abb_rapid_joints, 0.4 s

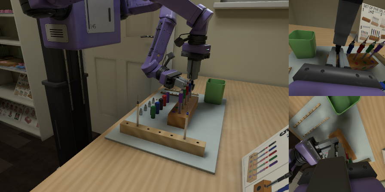R joints 103 7 65 74 -46 -85 20, 532 17 142, 0 0 -100, 91 -40 0, 11. L joints 104 -2 27 111 -32 97 124, 528 19 94, 93 -29 -21, -30 -95 0, 12. Torso joints 760. Base. Camera 630 -701 333, -36 86 -37, 92 39 2
T_ROB_R: MoveAbsJ [102.5,6.6,65.2,74.5,-46.2,-84.9,20.4], vmax, fine, tool0;
T_ROB_R: g_MoveTo 11.0;
T_ROB_L: MoveAbsJ [103.9,-1.5,27.3,110.8,-31.9,96.8,123.5], vmax, fine, tool0;
T_ROB_L: g_MoveTo 11.7;
Set_torso [760.5];
Set_base [0.0,0.0,0.0];

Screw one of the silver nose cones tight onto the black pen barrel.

T_ROB_R: MoveAbsJ [106.3,4.6,60.0,74.6,-42.1,-80.8,43.5], vmax, fine, tool0;
T_ROB_R: g_MoveTo 0.0;
T_ROB_L: MoveAbsJ [104.0,-1.4,27.4,110.9,-31.9,96.8,123.6], vmax, fine, tool0;
T_ROB_L: g_MoveTo 0.0;
Set_torso [759.5];
